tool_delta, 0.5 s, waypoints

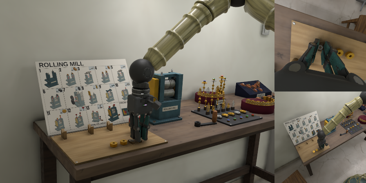R 21 374 966, 0 100 1, -83 0 -55, 18. Base. Camera 400, 1 22 98, 100 -4 0

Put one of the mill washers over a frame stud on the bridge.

R500501503500500501482 B500500500
